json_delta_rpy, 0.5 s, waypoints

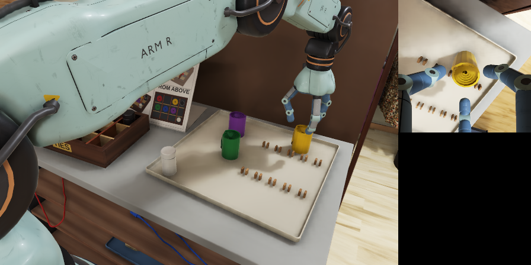R 673 -169 95, 0 0 -100, -9 -100 0, 60, tips 0 -38 147, 33 19 147, -33 19 147. Base. Camera -64 -249 488, 75 40 -53, 48 -88 1

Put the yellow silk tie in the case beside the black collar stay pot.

{"arm": {"position": {"x": 0.7, "y": 0.3, "z": -30.8}, "rotation": {"roll": 0.0, "pitch": -0.1, "yaw": 0.0}, "grip": 0.43, "thumb": {"thumb_x": 0.0, "thumb_y": -0.2, "thumb_z": 0.0}, "index": {"index_x": -0.7, "index_y": -0.6, "index_z": -0.1}, "middle": {"middle_x": -0.1, "middle_y": 0.1, "middle_z": -0.1}}, "base": {"forward": -0.1, "left": -0.1, "turn_left": 0.0}}
